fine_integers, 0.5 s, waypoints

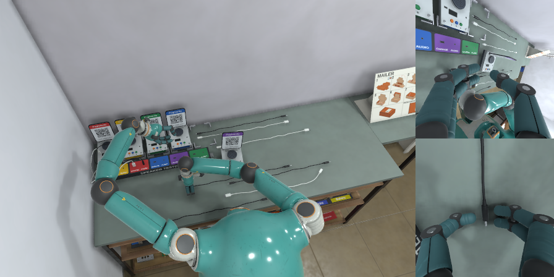R 456 160 5, 0 -1 -100, -100 -1 0, 28, tips 0 -23 129, 12 22 130, -12 22 130. L 586 205 295, 18 -66 -73, 12 -72 68, 17, tips 0 18 145, 12 -17 147, -12 -17 147. Base. Camera -257 201 1388, 58 -12 -80, -21 -98 -1
45592,16001,468,22243,-22111,165,2767,0,-2251,12949,1151,2225,13028,-1152,2226,13036,58564,20501,29474,23834,2306,1626,1742,0,1781,14540,1152,-1681,14658,-1151,-1660,14675,0,0,0

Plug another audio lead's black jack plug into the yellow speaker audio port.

45598,15986,-375,22235,-22137,163,2100,0,-1978,12700,1151,1709,12902,-1151,1684,12879,58552,20477,29489,23844,2294,1650,1806,0,1826,14546,1151,-1759,14705,-1151,-1693,14686,0,-10,0
